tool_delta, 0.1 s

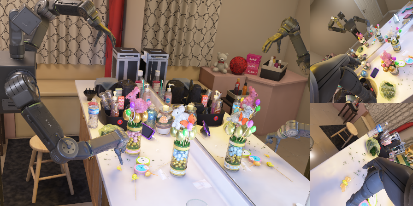R -89 907 1493, 23 97 8, -32 0 95, 61, tips 13 -11 103, 13 89 104, 5 37 62, -9 34 56, -18 32 50. L -225 379 1723, 0 100 0, -95 0 -30, 81, tips 13 10 103, 18 -89 104, 3 -90 105, -11 -90 102, -24 -88 86. Camera 978, 4 36 93, 99 -10 0

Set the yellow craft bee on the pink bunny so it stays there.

R501500506501501500497t500503501i500498501m500500501r500500500l500500500 L500500500
